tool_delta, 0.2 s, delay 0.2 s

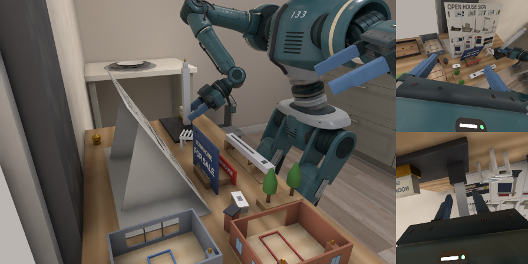R -33 305 852, -79 54 -30, 36 1 -93, 46. L 221 92 443, -82 54 19, 21 -3 98, 110. Base. Camera 394, 0 40 92, 100 1 0

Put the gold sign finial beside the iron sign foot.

R498498482499500501500 L500500500 B500500500
